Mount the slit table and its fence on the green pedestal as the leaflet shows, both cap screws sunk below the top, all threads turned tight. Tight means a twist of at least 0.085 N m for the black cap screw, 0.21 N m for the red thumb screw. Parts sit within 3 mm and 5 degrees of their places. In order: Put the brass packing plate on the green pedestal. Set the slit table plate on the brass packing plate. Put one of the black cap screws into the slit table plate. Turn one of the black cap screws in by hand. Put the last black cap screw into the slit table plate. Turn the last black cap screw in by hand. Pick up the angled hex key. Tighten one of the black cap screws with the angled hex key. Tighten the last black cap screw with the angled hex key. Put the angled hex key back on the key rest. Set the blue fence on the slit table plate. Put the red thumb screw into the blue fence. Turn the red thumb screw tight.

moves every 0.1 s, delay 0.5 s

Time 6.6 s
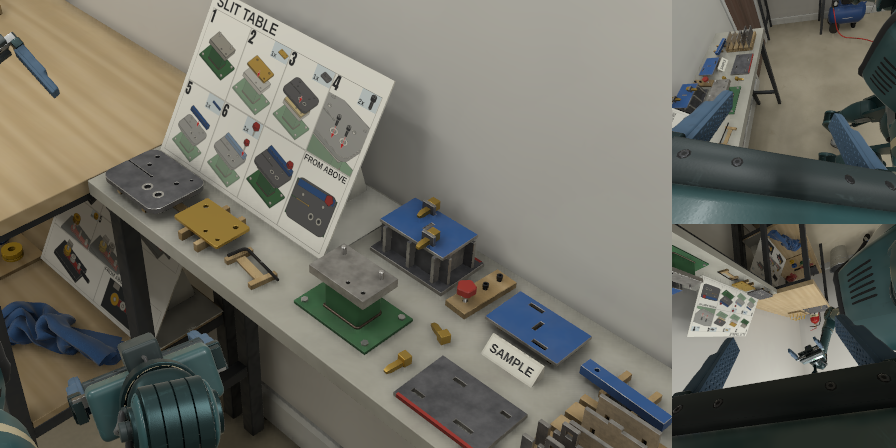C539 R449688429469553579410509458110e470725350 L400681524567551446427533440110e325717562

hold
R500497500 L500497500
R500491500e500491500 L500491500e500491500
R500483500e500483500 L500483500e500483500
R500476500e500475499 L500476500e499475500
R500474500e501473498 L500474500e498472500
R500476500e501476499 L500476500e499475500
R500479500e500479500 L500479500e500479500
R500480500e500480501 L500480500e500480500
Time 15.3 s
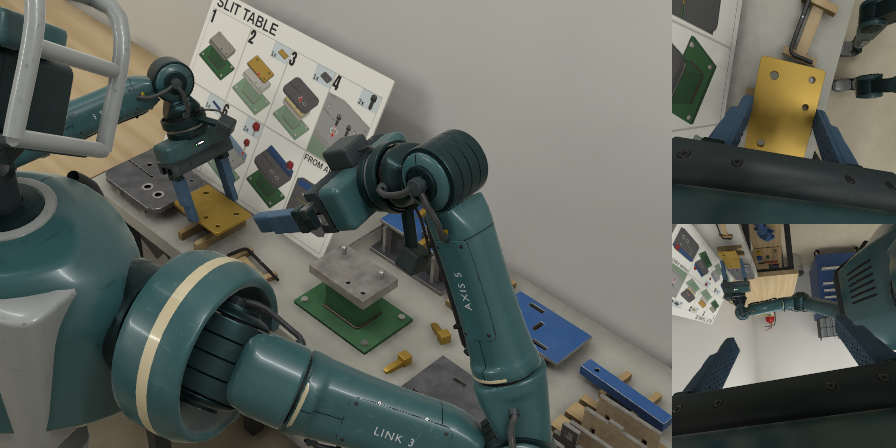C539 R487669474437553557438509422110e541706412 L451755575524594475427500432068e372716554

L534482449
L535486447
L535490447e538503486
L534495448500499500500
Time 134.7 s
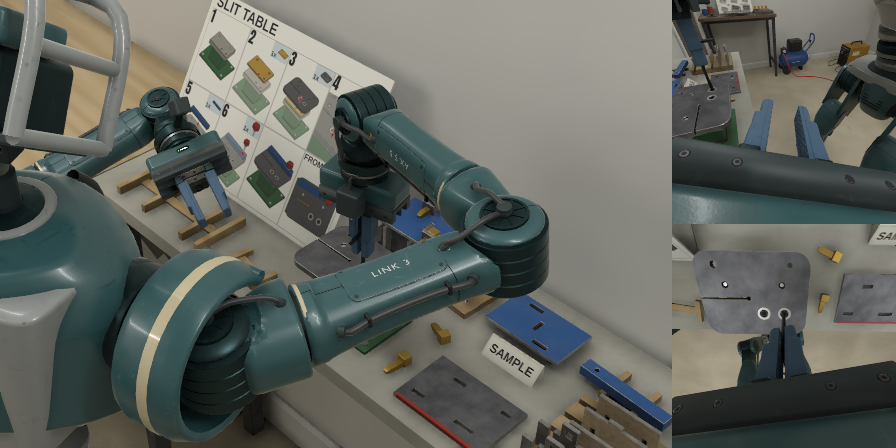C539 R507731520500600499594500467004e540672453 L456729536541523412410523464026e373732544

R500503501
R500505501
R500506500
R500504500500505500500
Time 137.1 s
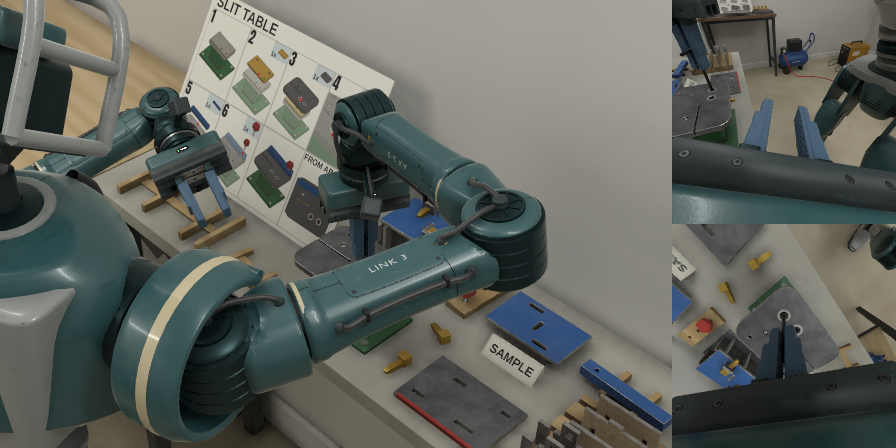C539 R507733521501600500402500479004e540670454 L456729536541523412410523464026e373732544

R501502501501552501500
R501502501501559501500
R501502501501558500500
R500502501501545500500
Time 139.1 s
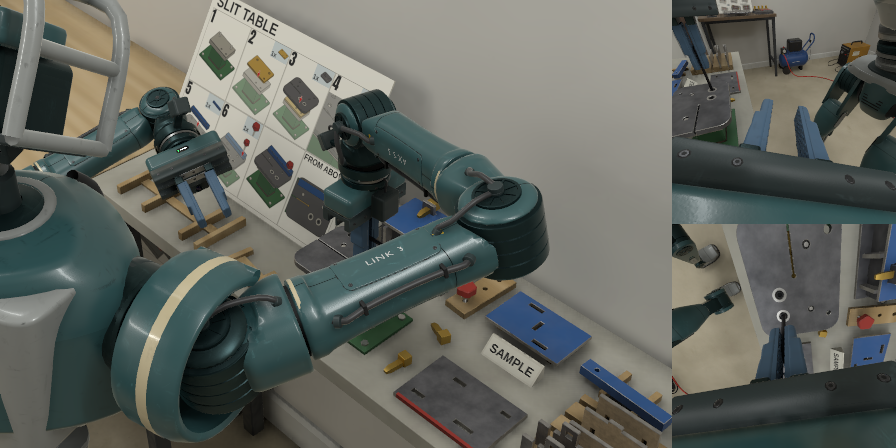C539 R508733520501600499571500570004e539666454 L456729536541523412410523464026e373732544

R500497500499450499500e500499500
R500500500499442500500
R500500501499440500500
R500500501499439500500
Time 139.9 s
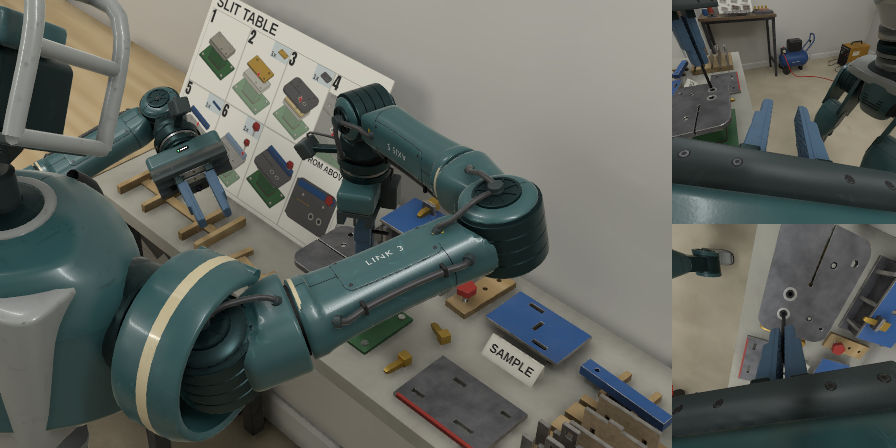C539 R508731521501600499504501600004e539666454 L456729536541523412410523464026e373732544

R500500500499439501500e500503501
R499501500499440500500
R499500500500439500500
R499500500500439500500
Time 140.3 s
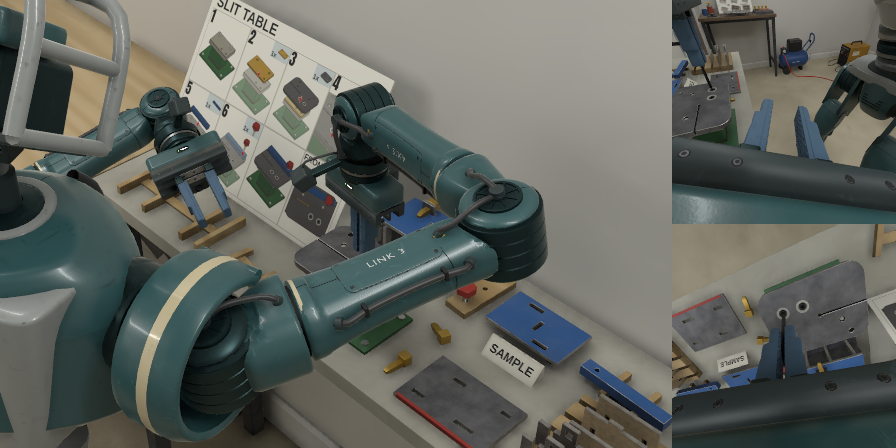C539 R507731521501600499425502566004e539668455 L456729536541523412410523464026e373732544

R499500499499439500500e500501500
R499500499499439500500
R499500499499439501500
R500500499499439501500
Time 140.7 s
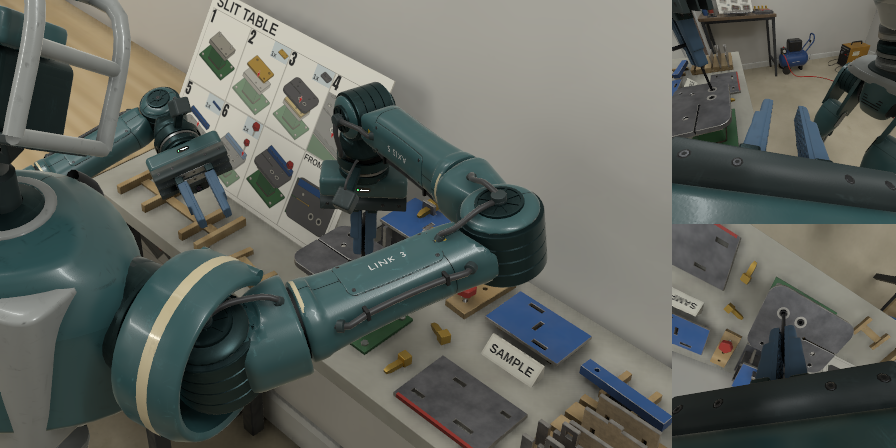C539 R507732521501600499401501484004e539670455 L456729536541523412410523464026e373732544

R500500499499439500500e500500500
R500500499499440500500
R500500499499439500500
R501500499500439500500
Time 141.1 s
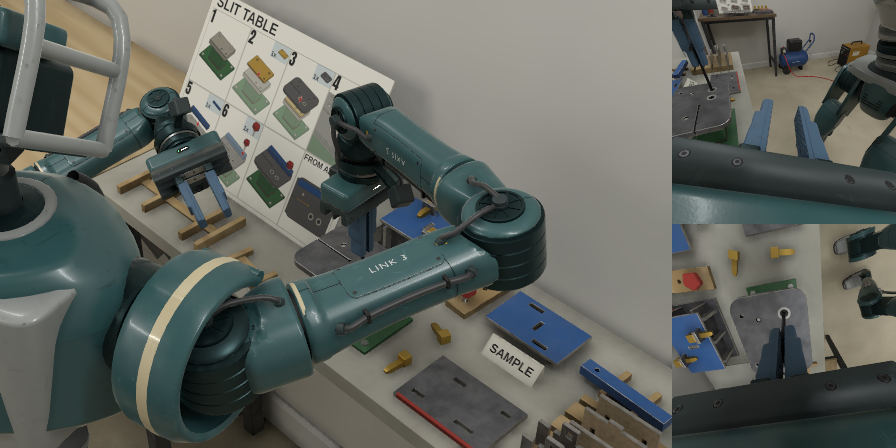C539 R507731521501600499450500413004e540671455 L456729536541523412410523464026e373732544

R501500499500439500500e501501498
R501500500499439500500
R501500500499443500500
R500500500499464500500
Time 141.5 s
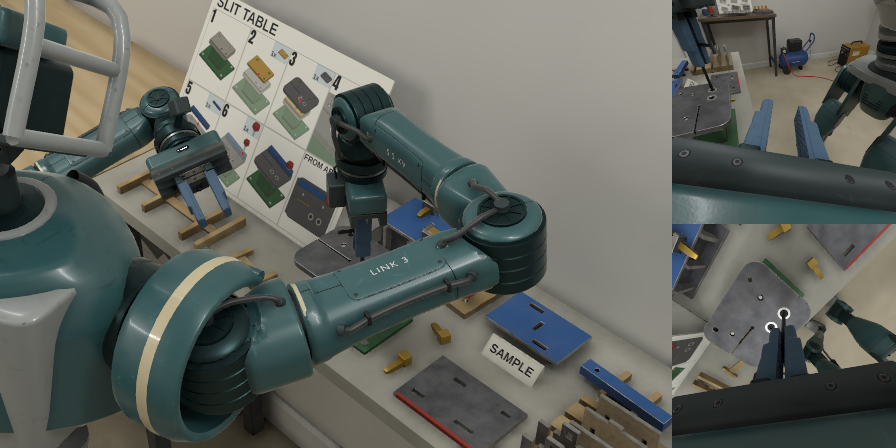C539 R507731521501600499535499407004e540672455 L456729536541523412410523464026e373732544

hold
R500500500500498500500
hold
hold
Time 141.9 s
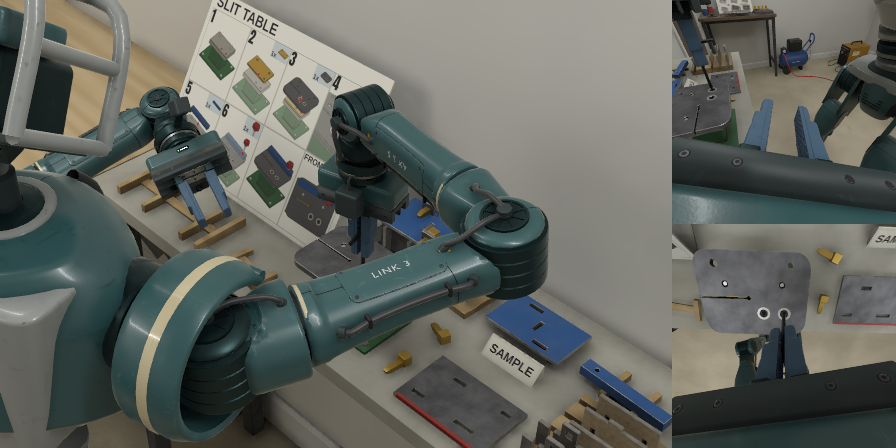C539 R507731520501600499595499468004e540673454 L456729536541523412410523464026e373732544

R500502499501500501500
R501504499
R501505500
R501506500
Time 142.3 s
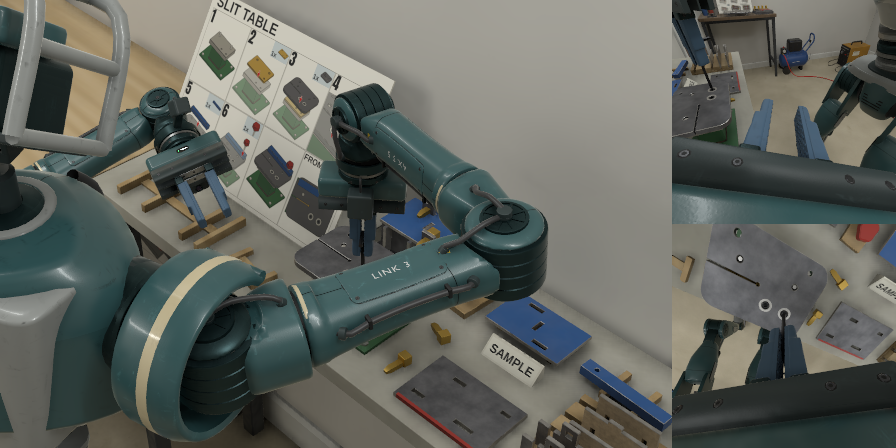C539 R507731520501600499599499489004e540673454 L456729536541523412410523464026e373732544

R500504500500505500500
R500504500500513500500
R500502500500530500500
R499502500500547500500e499498502
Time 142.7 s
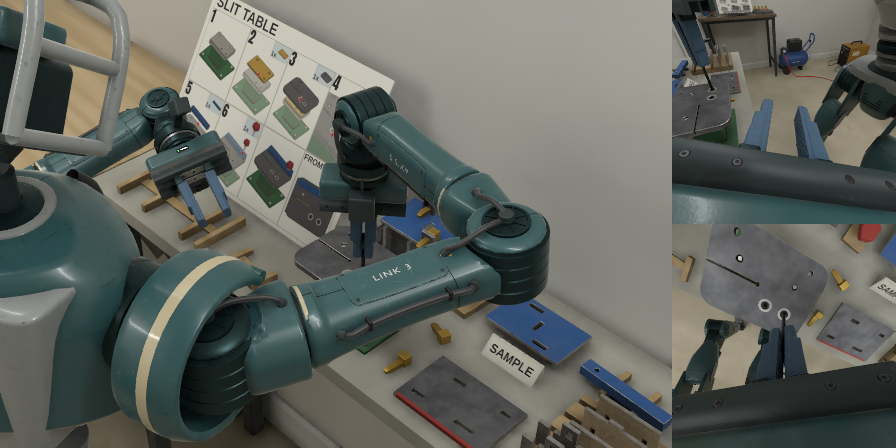C539 R507732520500600500599500489004e541674453 L456729536541523412410523464026e373732544

R499502501500556501500
R499502501500558501500
R499502501500558501500e499496501
R499502501500555501500
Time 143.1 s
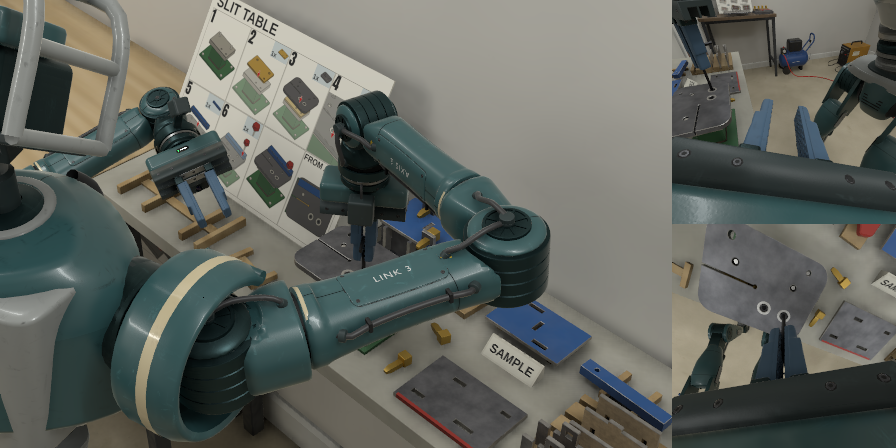C539 R507733520500600500597500476004e541674453 L456729536541523412410523464026e373732544

R500502501500542501500
R500502501500529500500
R500502501500521500500
R500502501501519500500
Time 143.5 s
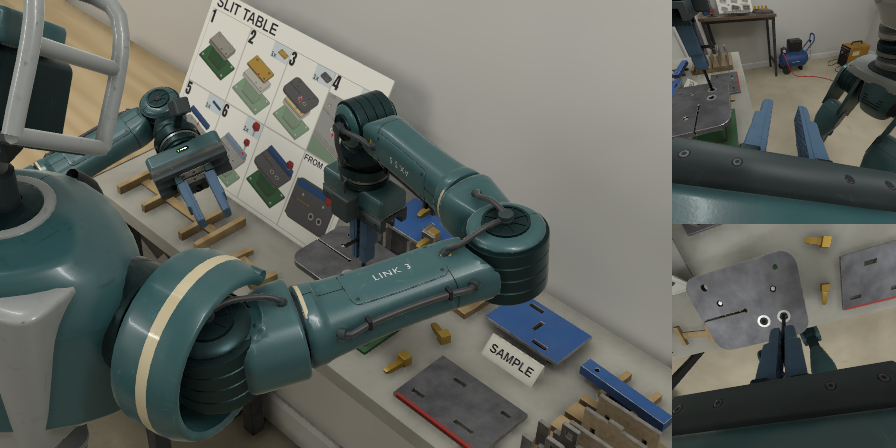C539 R507733520500600500550500413004e540673454 L456729536541523412410523464026e373732544

R500502501501519500500
R500502501500522500500
R500502501500535501500
R500502501501549501500
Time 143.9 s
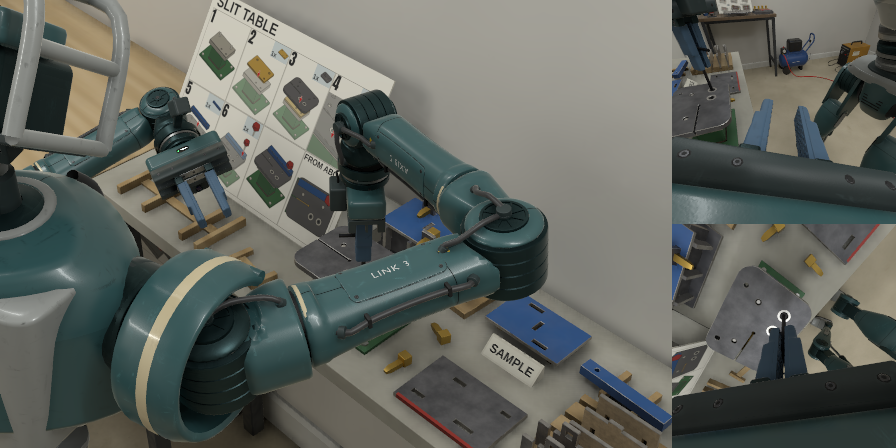C539 R507733521500600499497499400004e540672454 L456729536541523412410523464026e373732544

R500502501501557500500e500496499
R500502501500558500500
R501502501500558501500
R501502501501558501500
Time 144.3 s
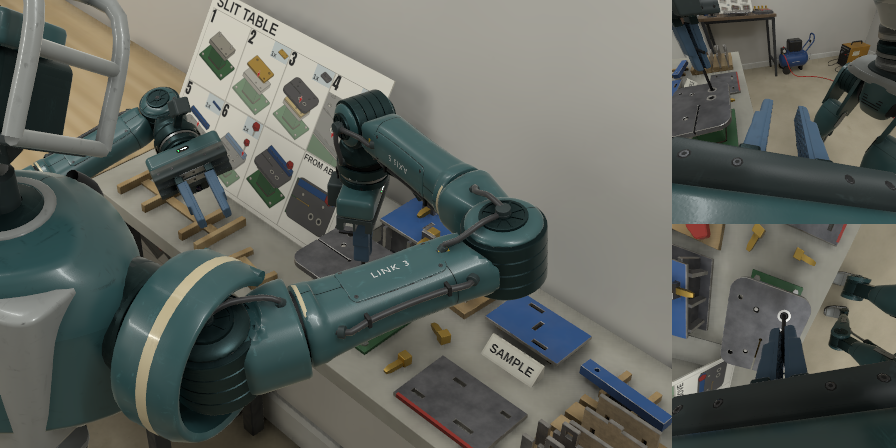C539 R507733521500600499467499406004e540672454 L456729536541523412410523464026e373732544

R501502501501558500500
R501502501500559500500e499496501
R501502501500558500500
R501502500501559500500
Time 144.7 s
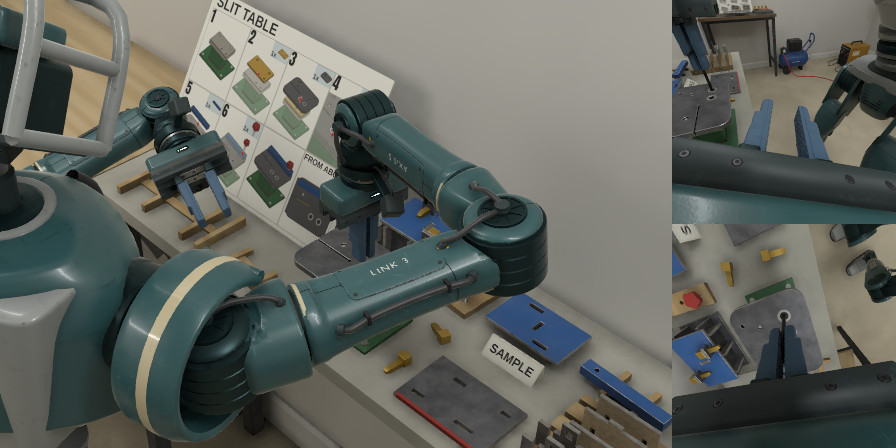C539 R507733521500600499409500459004e540671454 L456729536541523412410523464026e373732544

R501502500501559500500
R501502500501558500500
R501502500500558500500e499494500
R501502500500558501500
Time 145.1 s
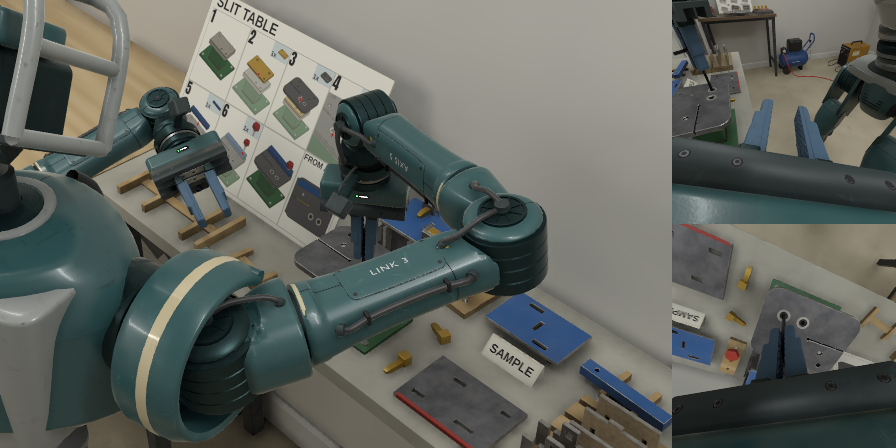C539 R508733521500600499408500540004e540670454 L456729536541523412410523464026e373732544

R501502500500558500500
R500502500500555500500
R500502500500535500500
hold
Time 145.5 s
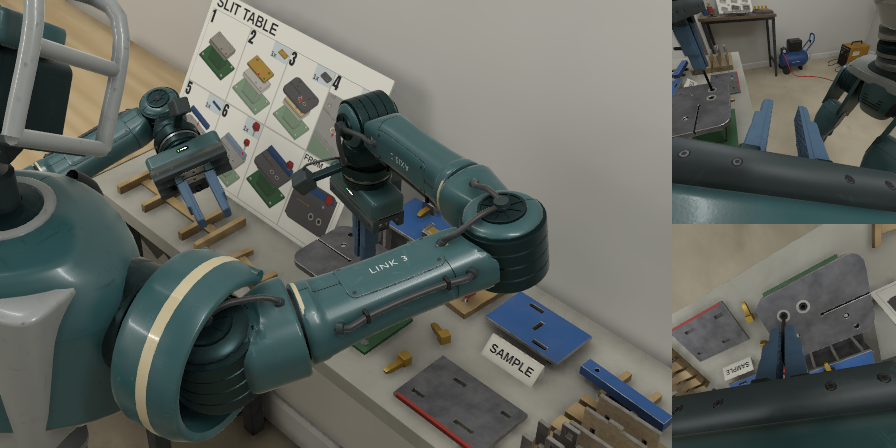C539 R508734521500600500468500595004e540669454 L456729536541523412410523464026e373732544

hold
hold
R500497500500496500500
R500493500500488500500
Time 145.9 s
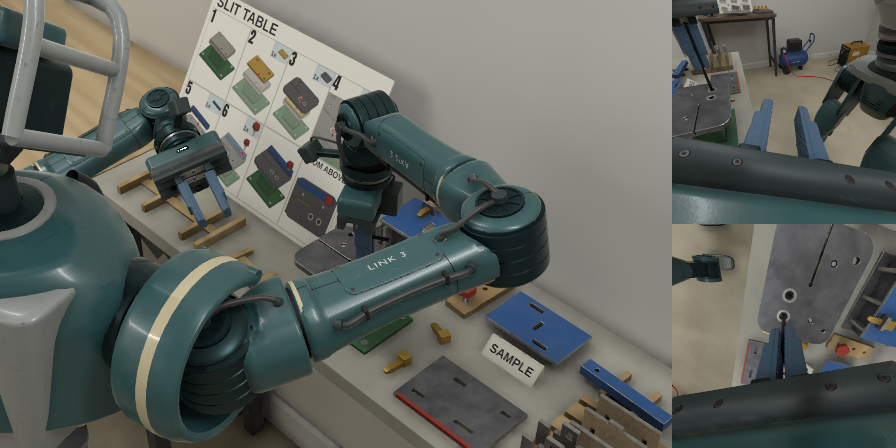C539 R508734520500600499544501590004e540668454 L456729536541523412410523464026e373732544

R500493500500472500500
R500497500500458500500
R500500501500450500500e500500500
R500500501500449500500
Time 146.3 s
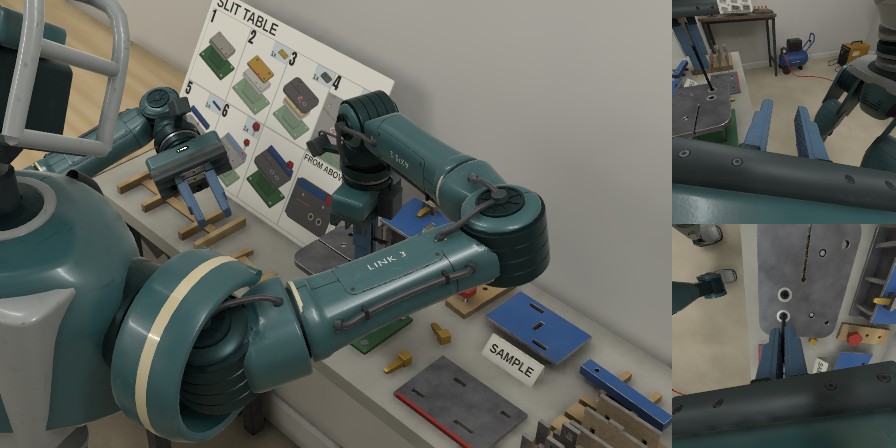C539 R508734520500600499548501588004e540668454 L456729536541523412410523464026e373732544

R500500501500448500500
R500500501500452500500
R500500500500470500500
R500500500501489500500
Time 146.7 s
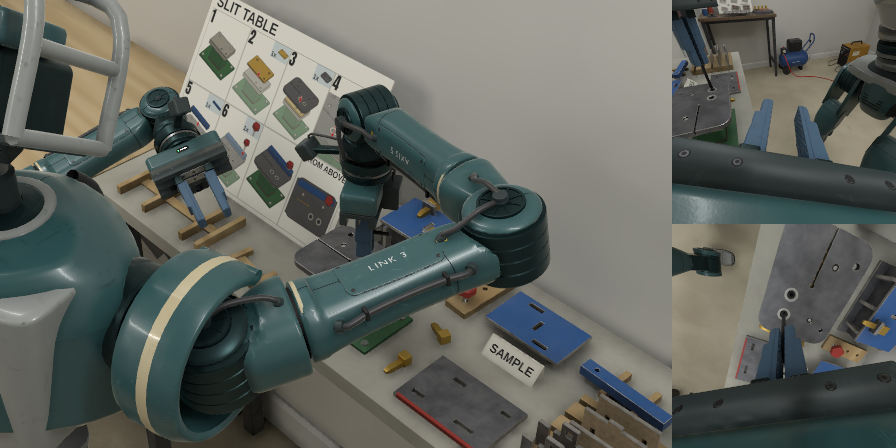C539 R508732520500600499504501600004e540668453 L456729536541523412410523464026e373732544

hold
R500500500500500500500
hold
R499502500
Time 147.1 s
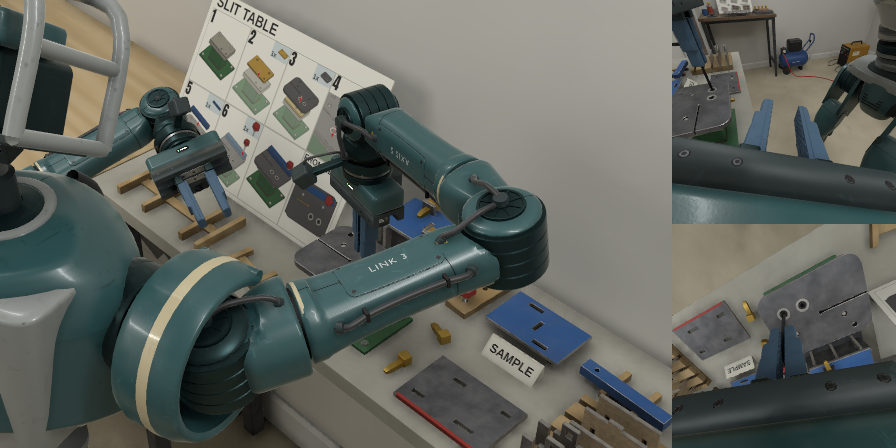C539 R508732521499600499438500579004e540669454 L456729536541523412410523464026e373732544

R499503499500500499500
R499505499
R499506500
hold
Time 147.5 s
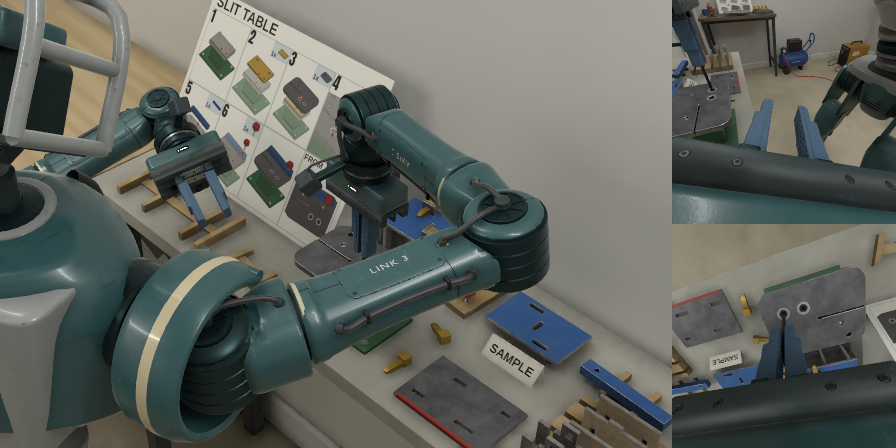C539 R508732521499600500435500576004e540669454 L456729536541523412410523464026e373732544

hold
R500502500500513500500
R501501500500525500500
R501500500500520500500
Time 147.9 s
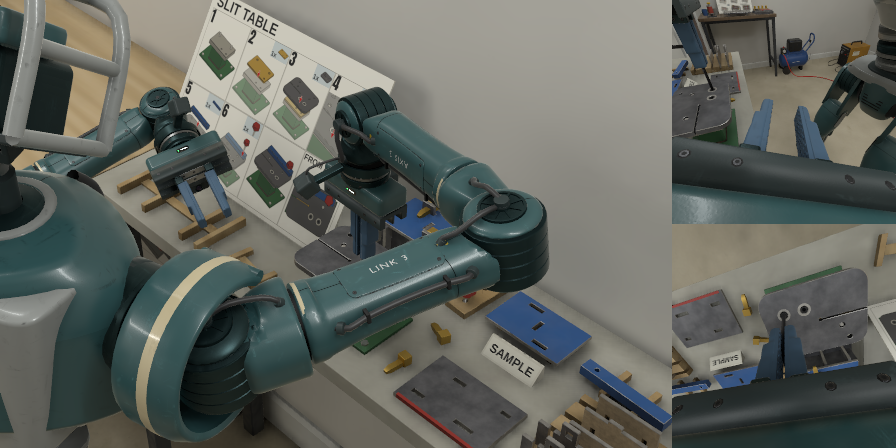C539 R508733521501600500435501576004e540670454 L456729536541523412410523464026e373732544

hold
hold
hold
hold
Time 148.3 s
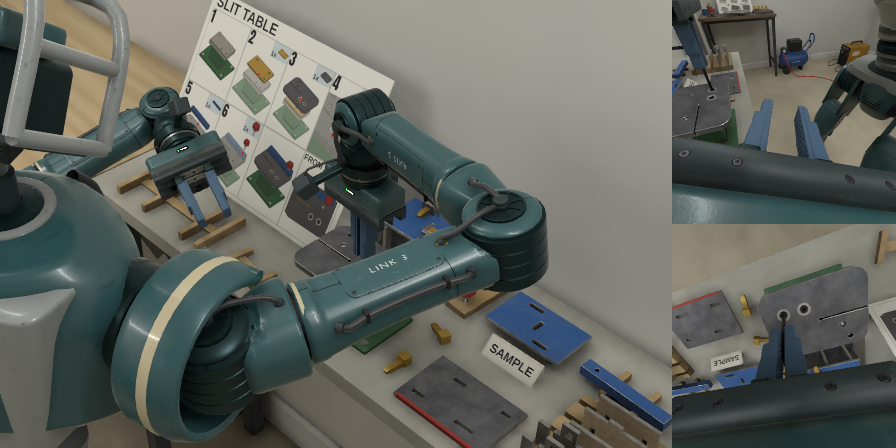C539 R507733521501600500445501583004e540670454 L456729536541523412410523464026e373732544

R501500500500514500500
R501500500500525500500e499494500
R501500500500519499500
R500500500500508499500
hold
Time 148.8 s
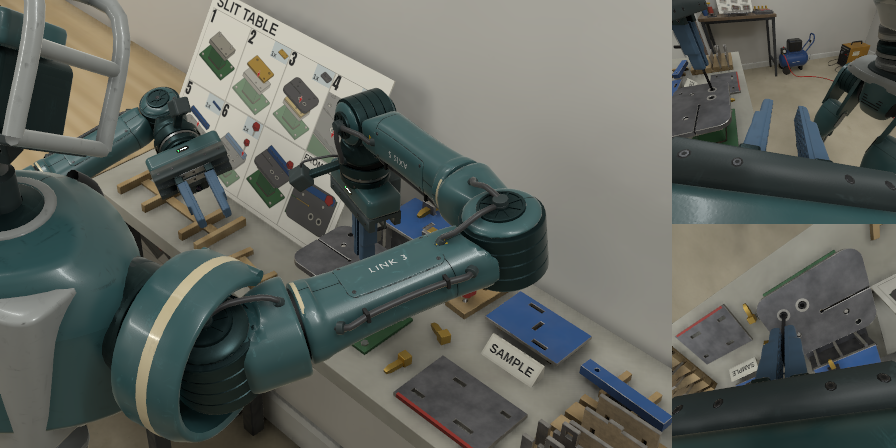C539 R508733521501600499455501589004e540670454 L456729536541523412410523464026e373732544

hold
R501500500500506500500
R501500500500510500500
R500500500500508499500
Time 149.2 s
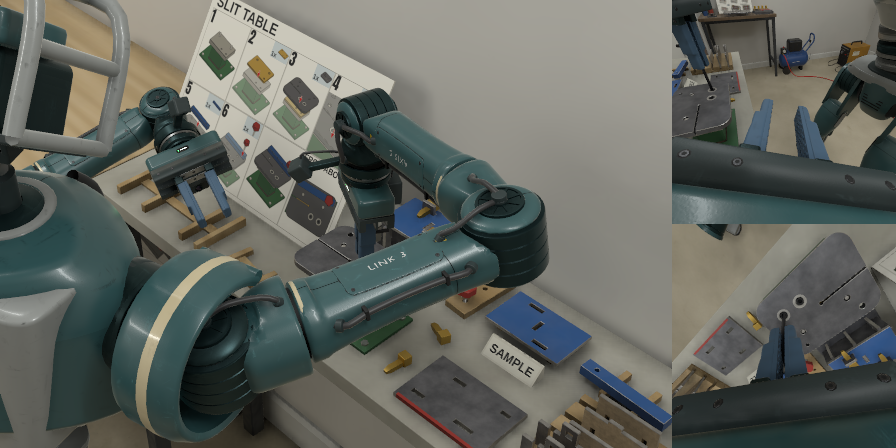C539 R508733521501600499478501597004e540668454 L456729536541523412410523464026e373732544

hold
hold
R501500500500501500500
R501500500500499500500
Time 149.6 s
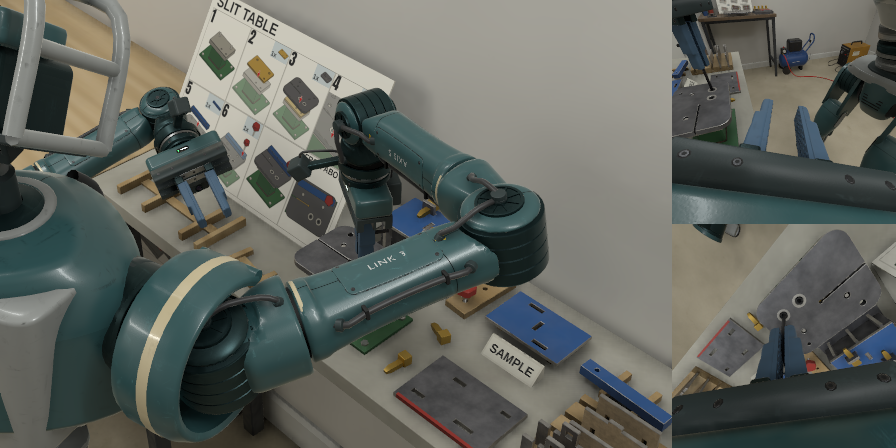C539 R508733521500600499484501599004e540668454 L456729536541523412410523464026e373732544

R500500500500492500500
R500500500500486499500
R500499500499489499500
R500498501
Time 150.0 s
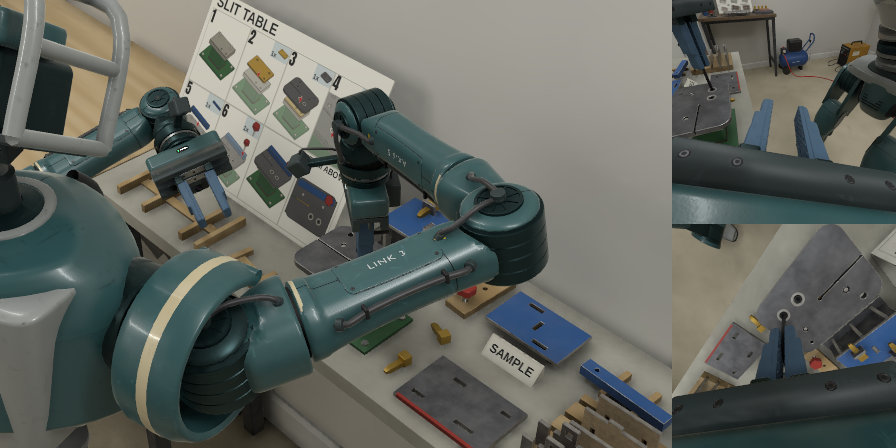C539 R508733521501600499488501599004e539668454 L456729536541523412410523464026e373732544

R500494500500499500500
R499491500
R491492499502499500500
R480494500505498499500
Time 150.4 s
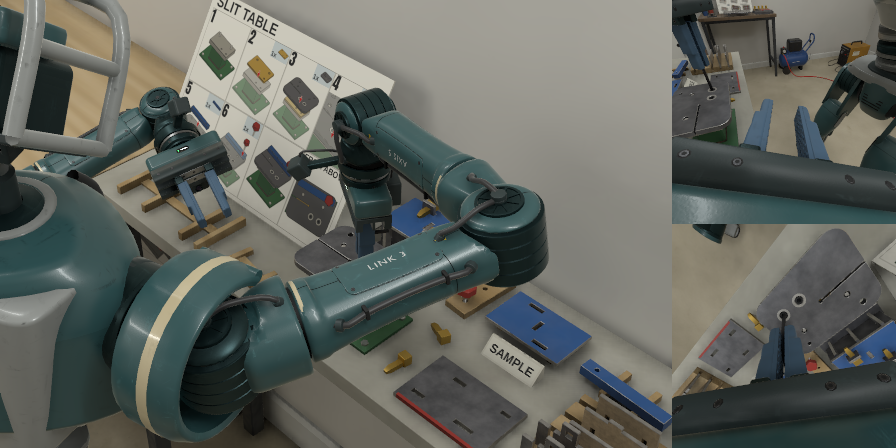C539 R508733521501600499476501597004e539668454 L456729536541523412410523464026e373732544

R465495500509496498500
R452494500512495497500
R444495499514494497500
R441498499514493496500
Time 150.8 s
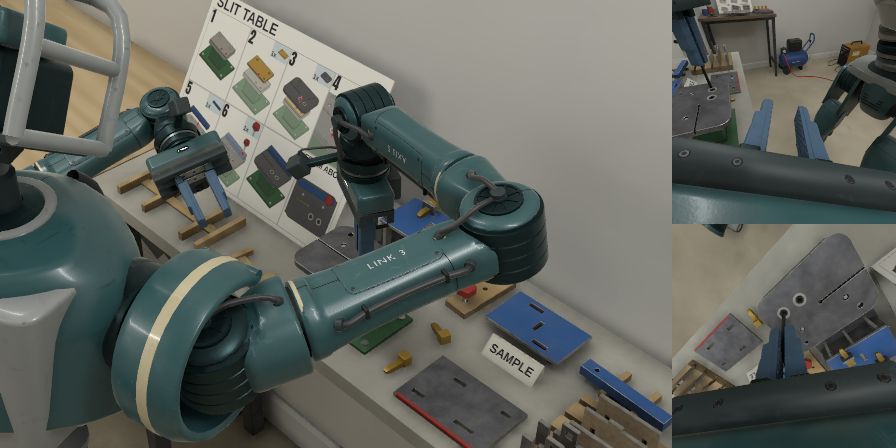C539 R507730521502600499474501596004e539667454 L456729536541523412410523464026e373732544

R442501499514493496500
R445503500513494496500
R458503500510496498500e479495528
R472503499507497499500e484495519
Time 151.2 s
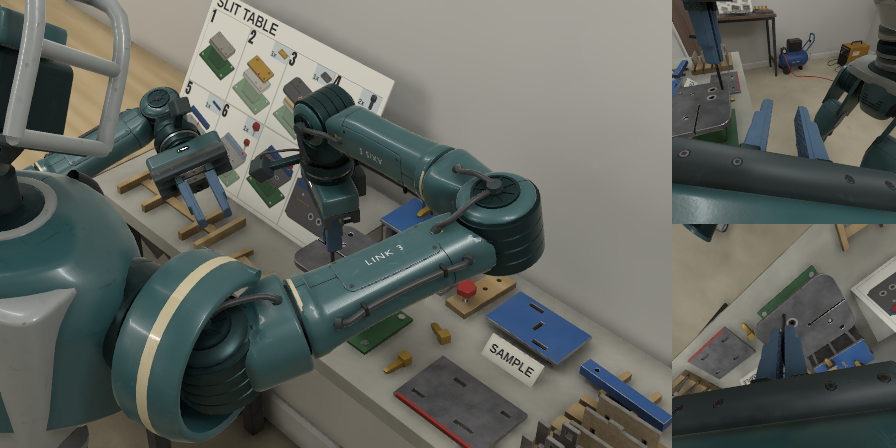C539 R491728521505599514468489594004e537664459 L456729536541523412410523464026e373732544

R487502500504498499500
hold
hold
hold
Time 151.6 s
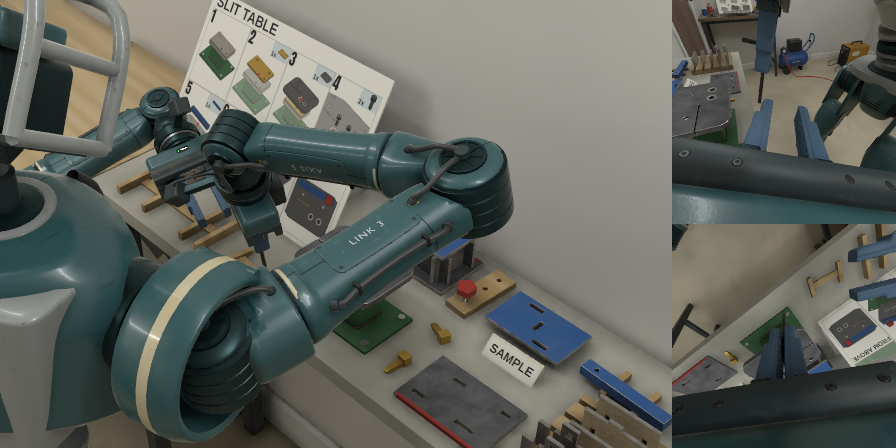C539 R467728521508594533458473587004e528662472 L456729536541523412410523464026e373732544

L504503490499500500500
L509506480
L513509473498499500500
L513508472
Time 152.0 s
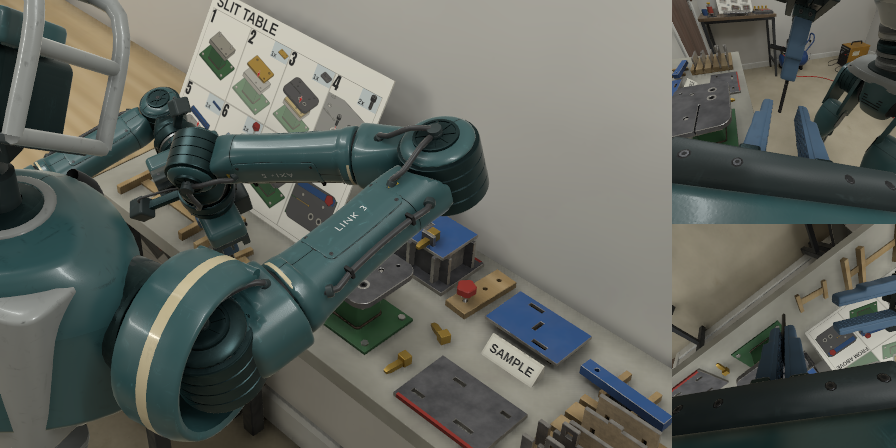C539 R462729521509592538456470584004e526661474 L456729536541523412410523464026e373731544

L511507476
L508504483
L504502491
L501501497
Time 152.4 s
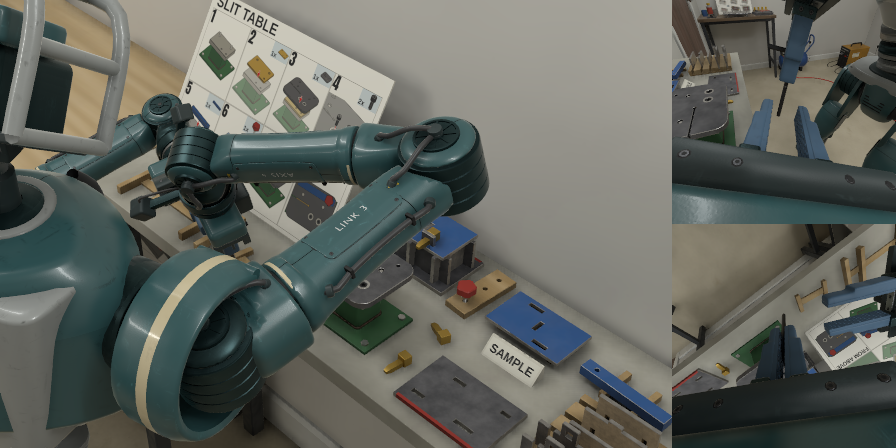C539 R462729521509592538456470584004e526661474 L459730531541522411410522464026e373735541

hold
hold
L500500500500500500474
hold
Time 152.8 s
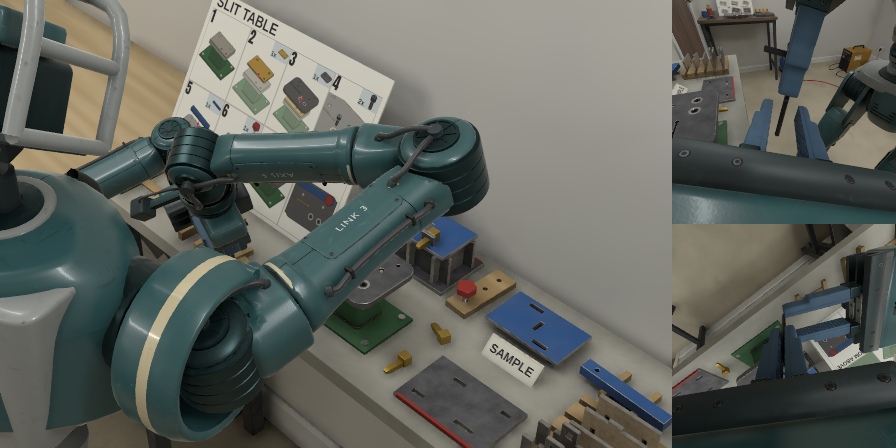C539 R462729521509592538456470584004e526661474 L463733522542521412410522463026e374737538

hold
hold
hold
hold
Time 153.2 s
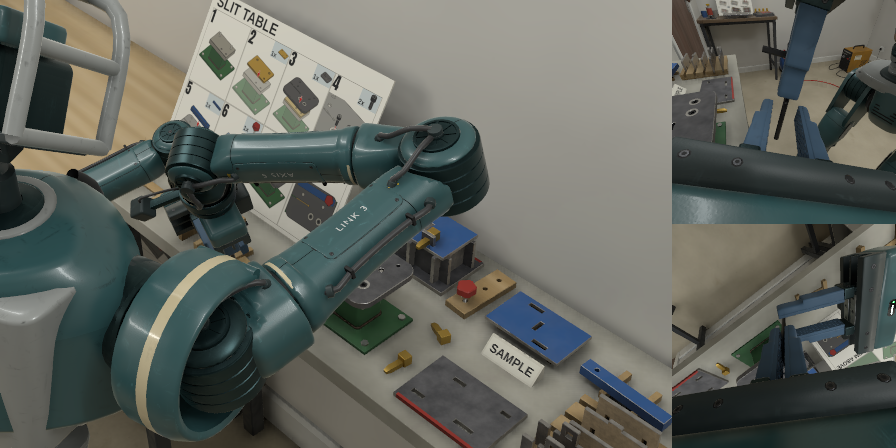C539 R462729521509592538456470584004e526661474 L463733521542521412410522463024e374737538

hold
hold
R501500500500500500536
hold
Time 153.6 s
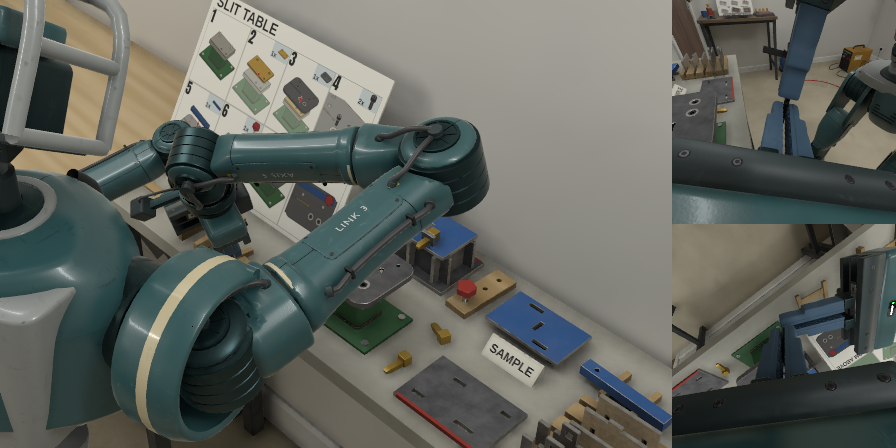C539 R462729521508592538456470584004e526661474 L463733521542521412410522463004e374737538

hold
hold
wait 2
R499496498
R499489495
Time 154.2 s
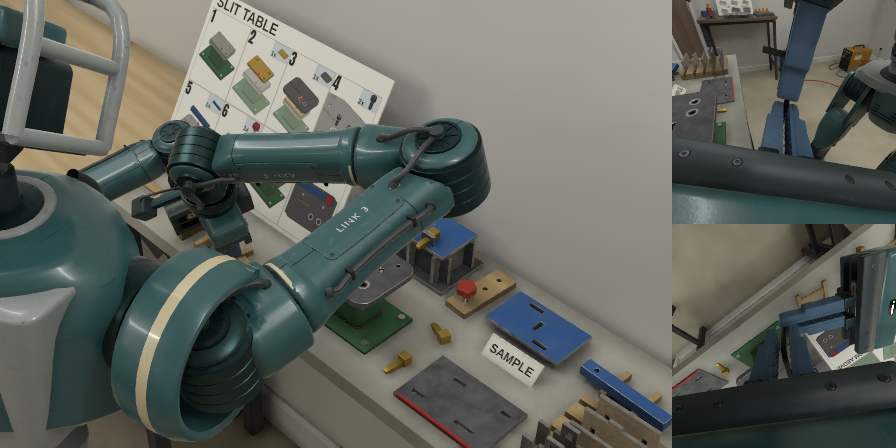C539 R462729521508592537456470584022e526661474 L463733521542521412410522463004e374737538

R498481492 L500500501
R497473489 L500502501
R502475489499501500500 L501504502503501497500
R512486492498504501500 L502506504509503493500
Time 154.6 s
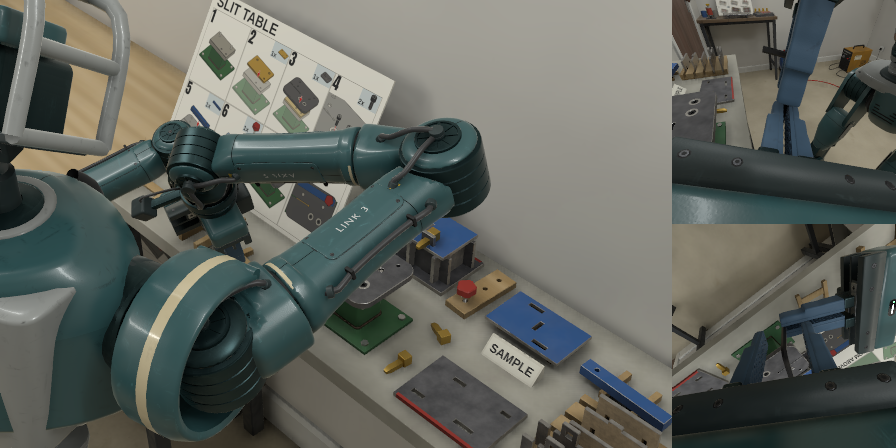C539 R462729521508592537456470584040e526661474 L463733521542521412410522463004e374737538

R527494493496508502500 L503509508519507486500
R543495491495511502500 L504514512530512479500
R554495488494514503500e526505455 L505518516538518474500
R559497486494516503500e523506452 L506519518541522473500
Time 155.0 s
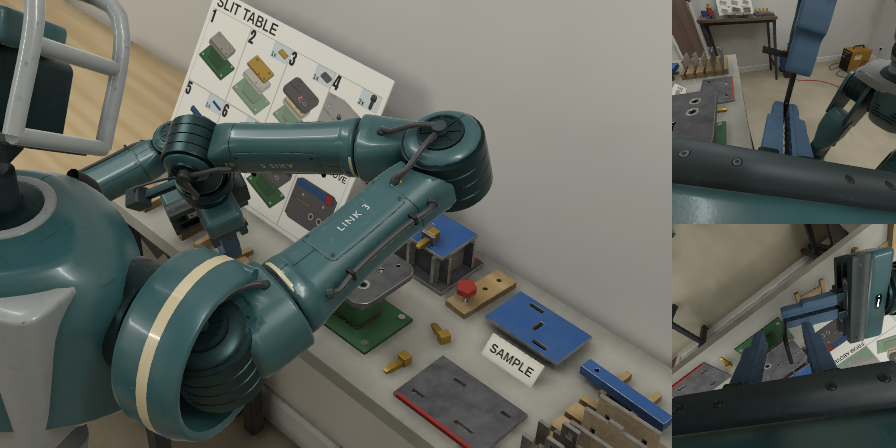C539 R461720517508592538456470584040e527656471 L463733522542521412410522463004e374737538

R561499486493517502500 L506519519540527474500
R561501486493517501500 L505519519539531476500
R562503487493518501500 L505519520538535478500
R562506487494518500500 L505519521537538481500
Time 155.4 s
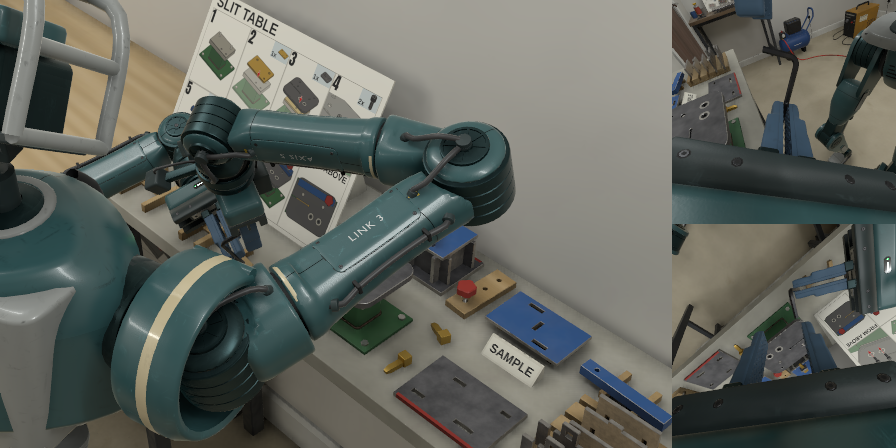C539 R475716513510595531468474591040e536657457 L464738526538540416416552487004e378733542

R561509486494517499500 L505518521535541484500
R561511487494517499500e504508475 L504517521533543488500
R560513487494517499500 L504517522531546492500
R559514487495517498500 L504516522529547496500
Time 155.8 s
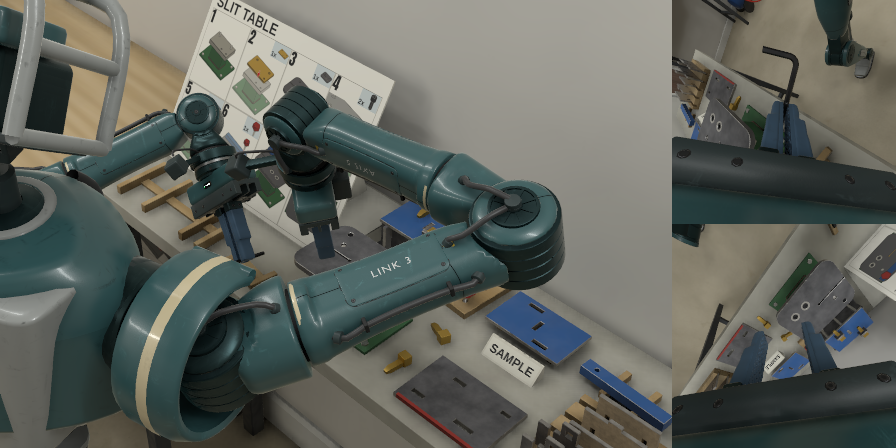C539 R501716507513597519492482598040e543662438 L467747534527571435449568553004e384727546

R559517487495517497500 L504515521527547500500
R559520488495517497500 L504514521524547503500
R558522489495517497500 L504512518519540505500
R557524488495516497500e501505503 L502508513513529505500e511488502
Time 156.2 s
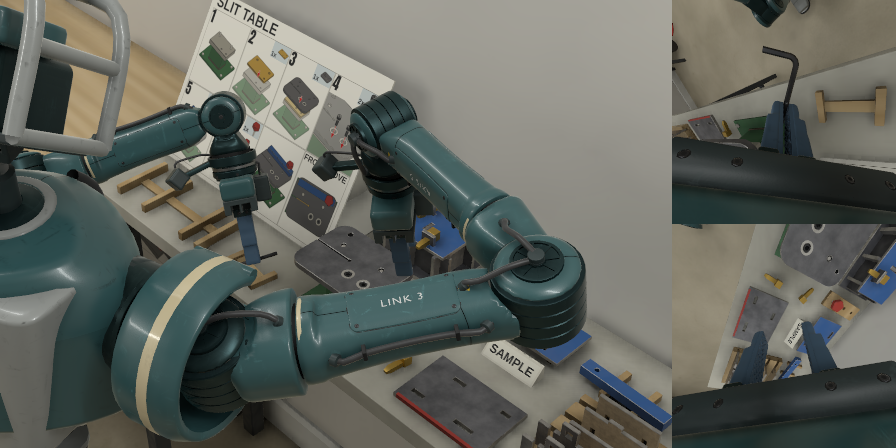C539 R527720501516598506517491598040e545667427 L468754543514592464509535593004e390719550

R556525489496516496500 L501504507508517504500e506491502
R555526490496515495500
R554529490496515495500 L500500501501502500500
R553530490496514495500 L500500500
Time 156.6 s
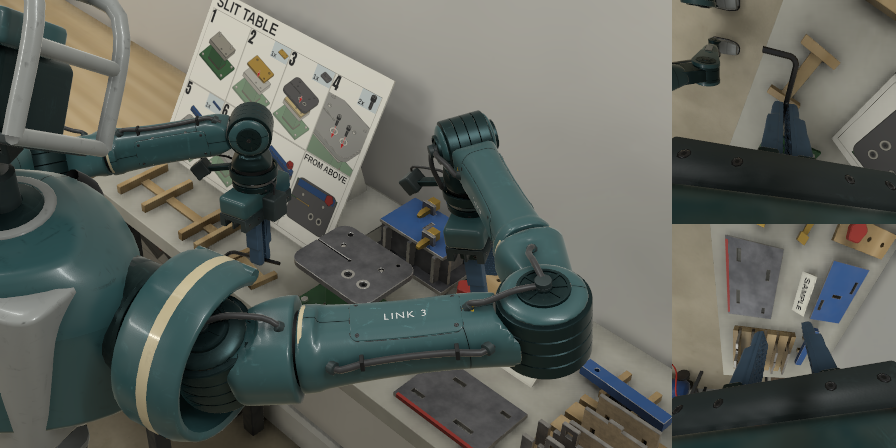C539 R551728495519598494541498591040e545671424 L470760552499600496569504573004e397712551

R549531490497513495500
R544533491497512495500
R533530493498508496500
R520523495499504497500
